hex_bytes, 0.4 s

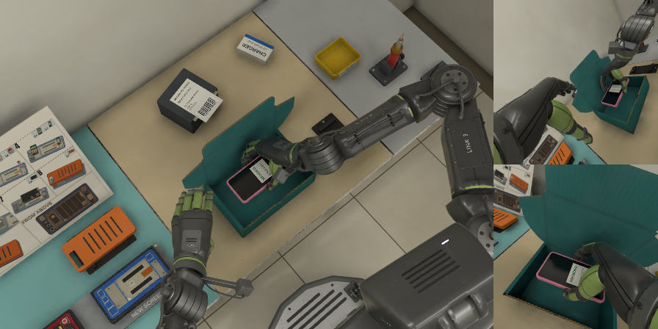R 9 1259 464, -30 92 -24, -62 0 78, 67, tips 15 6 125, 24 87 126, 6 88 125, -10 43 56, -22 42 51. L -97 1107 302, 5 91 42, 0 42 -91, 96, tips 15 12 123, 21 -106 124, 4 -106 125, -13 -107 122, -28 -104 102. Base. Camera 1360, -1 93 36, 100 2 0

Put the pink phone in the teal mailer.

7A78178BF7F88087F77458008008008008008008008008008008008008008008008067FE7FF800800800000800800800800800800800800800800800800800800800800800800
